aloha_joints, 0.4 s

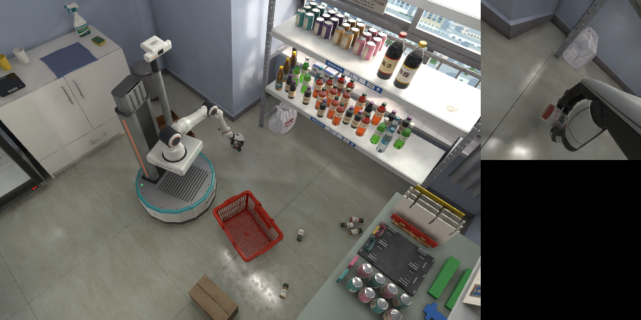R joints -72 84 79 -150 19 146, 268 584 134, 4 -13 -99, 45 89 -10, 36, tips 21 38 176, 34 95 177, 9 96 177, -14 61 79, -31 60 72. Torso joints 202. Base. Camera 1021 -1005 2333, -24 54 -81, 91 42 1
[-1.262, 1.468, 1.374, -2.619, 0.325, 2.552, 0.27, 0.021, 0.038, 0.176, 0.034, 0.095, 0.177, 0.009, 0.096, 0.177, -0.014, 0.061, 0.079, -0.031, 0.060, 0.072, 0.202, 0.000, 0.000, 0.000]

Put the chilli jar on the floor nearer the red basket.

[-1.262, 1.584, 1.251, -2.604, 0.319, 2.539, 0.16, 0.023, 0.063, 0.169, 0.032, 0.082, 0.174, 0.008, 0.082, 0.172, -0.014, 0.061, 0.079, -0.031, 0.060, 0.072, 0.202, 0.000, 0.000, 0.000]
